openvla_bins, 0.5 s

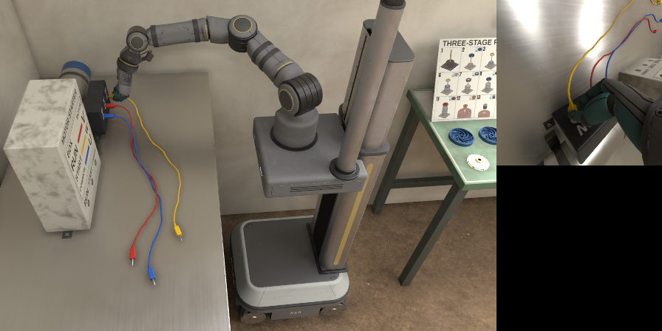R -433 -228 1413, -67 24 70, 12 97 -22, 0, tips 14 30 104, 13 49 105, 6 38 53. Base. Camera 943, 4 -69 -73

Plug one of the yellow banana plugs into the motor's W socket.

121 127 128 128 128 128 0 130 129 127 128 128 128 128 128 128 128 128 128
